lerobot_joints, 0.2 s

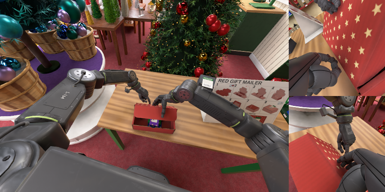R joints 57 28 -71 103 69 -68 41, 438 27 182, -46 19 -87, 76 58 -28, 81, tips 14 -11 103, 18 89 104, 3 90 106, -11 90 102, -23 88 86. L joints 74 27 -111 53 138 -55 -77, 546 145 65, -19 3 -98, -10 99 5, 0, tips 27 -65 79, 24 -92 102, 5 -34 54, -8 -32 49, -19 -32 46. Torso joints 799. Base. Head 15 52. Camera 128 20 682, 60 16 -78, 26 -97 0
{"right_j1.pos": 57.4, "right_j2.pos": 28.4, "right_j3.pos": -71.4, "right_j4.pos": 103.0, "right_j5.pos": 68.5, "right_j6.pos": -67.5, "right_j7.pos": 41.4, "right_grip.pos": 100, "right_thumb_x.pos": 13.6, "right_thumb_y.pos": -11.0, "right_thumb_z.pos": 103.0, "right_index_x.pos": 18.0, "right_index_y.pos": 88.9, "right_index_z.pos": 104.2, "right_middle_x.pos": 3.1, "right_middle_y.pos": 89.5, "right_middle_z.pos": 105.5, "right_ring_x.pos": -10.7, "right_ring_y.pos": 89.9, "right_ring_z.pos": 102.4, "right_little_x.pos": -23.4, "right_little_y.pos": 88.0, "right_little_z.pos": 85.5, "left_j1.pos": 74.2, "left_j2.pos": 27.1, "left_j3.pos": -111.3, "left_j4.pos": 53.0, "left_j5.pos": 138.4, "left_j6.pos": -54.8, "left_j7.pos": -77.3, "left_grip.pos": 0, "left_thumb_x.pos": 27.5, "left_thumb_y.pos": -65.2, "left_thumb_z.pos": 79.4, "left_index_x.pos": 23.9, "left_index_y.pos": -92.0, "left_index_z.pos": 102.1, "left_middle_x.pos": 4.7, "left_middle_y.pos": -33.6, "left_middle_z.pos": 53.8, "left_ring_x.pos": -8.3, "left_ring_y.pos": -31.8, "left_ring_z.pos": 49.4, "left_little_x.pos": -18.6, "left_little_y.pos": -31.9, "left_little_z.pos": 46.0, "t1.pos": 798.6, "forward.pos": 0.0, "left.pos": 0.0, "turn_left.pos": 0.0, "pan.pos": 15.1, "tilt.pos": 51.5}

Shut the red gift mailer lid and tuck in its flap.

{"right_j1.pos": 54.4, "right_j2.pos": 31.4, "right_j3.pos": -72.9, "right_j4.pos": 109.4, "right_j5.pos": 59.3, "right_j6.pos": -63.3, "right_j7.pos": 44.4, "right_grip.pos": 100, "right_thumb_x.pos": 13.5, "right_thumb_y.pos": -10.6, "right_thumb_z.pos": 103.7, "right_index_x.pos": 18.0, "right_index_y.pos": 89.0, "right_index_z.pos": 104.9, "right_middle_x.pos": 3.3, "right_middle_y.pos": 90.2, "right_middle_z.pos": 105.7, "right_ring_x.pos": -10.6, "right_ring_y.pos": 89.7, "right_ring_z.pos": 101.6, "right_little_x.pos": -23.4, "right_little_y.pos": 88.0, "right_little_z.pos": 85.5, "left_j1.pos": 74.3, "left_j2.pos": 27.1, "left_j3.pos": -111.3, "left_j4.pos": 53.0, "left_j5.pos": 138.4, "left_j6.pos": -54.8, "left_j7.pos": -77.2, "left_grip.pos": 0, "left_thumb_x.pos": 27.7, "left_thumb_y.pos": -65.5, "left_thumb_z.pos": 79.3, "left_index_x.pos": 23.8, "left_index_y.pos": -92.0, "left_index_z.pos": 102.2, "left_middle_x.pos": 4.7, "left_middle_y.pos": -33.6, "left_middle_z.pos": 53.7, "left_ring_x.pos": -8.3, "left_ring_y.pos": -32.0, "left_ring_z.pos": 49.6, "left_little_x.pos": -18.1, "left_little_y.pos": -32.0, "left_little_z.pos": 45.6, "t1.pos": 798.3, "forward.pos": 0.1, "left.pos": 0.0, "turn_left.pos": 0.0, "pan.pos": 15.0, "tilt.pos": 51.5}
